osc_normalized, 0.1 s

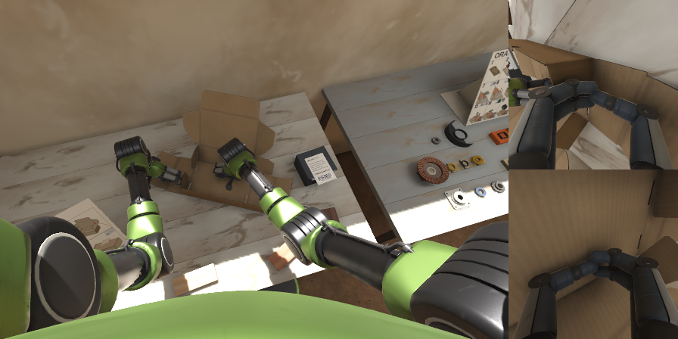R 509 136 5, 17 52 -84, 14 83 54, 0, tips 0 -3 128, 12 5 131, -12 5 131. L 463 294 32, -9 -64 -77, 17 75 -64, 0, tips 0 4 128, 12 -4 131, -12 -4 130. Base. Camera 92 3 902, 44 1 -90, 2 -100 0

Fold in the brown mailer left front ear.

[0.000, 0.000, 0.000, 0.000, 0.000, 0.000, 1.00, 0.000, 0.000, 0.000, 0.000, 0.000, 0.000, 0.000, 0.000, 0.000, -0.008, -0.077, -0.008, -0.004, 0.010, -0.006, 1.00, 0.000, 0.000, 0.000, 0.000, 0.000, 0.000, 0.000, 0.000, 0.000, 0.000, 0.000, 0.000]
